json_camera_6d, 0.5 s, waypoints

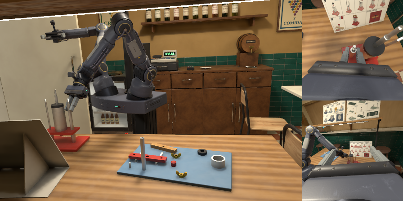R -624 -406 1438, 20 30 -93, -98 13 -17, 110. L -400 40 1116, -24 88 -41, -91 -6 41, 21. Base. Camera 491, -5 -97 -25
{"right": {"position": [-0.624, -0.406, 1.438], "rotation": [-0.068, -0.946, -0.318, -0.977, 0.128, -0.172], "gripper": 0.110}, "left": {"position": [-0.400, 0.040, 1.116], "rotation": [-0.337, -0.476, -0.812, -0.909, -0.059, 0.412], "gripper": 0.021}, "base": [0.000, 0.000, 0.000]}

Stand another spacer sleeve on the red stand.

{"right": {"position": [-0.623, -0.406, 1.438], "rotation": [-0.067, -0.946, -0.318, -0.977, 0.127, -0.173], "gripper": 0.110}, "left": {"position": [-0.398, 0.027, 1.120], "rotation": [-0.335, -0.481, -0.810, -0.912, -0.051, 0.407], "gripper": 0.026}, "base": [0.000, 0.000, 0.000]}
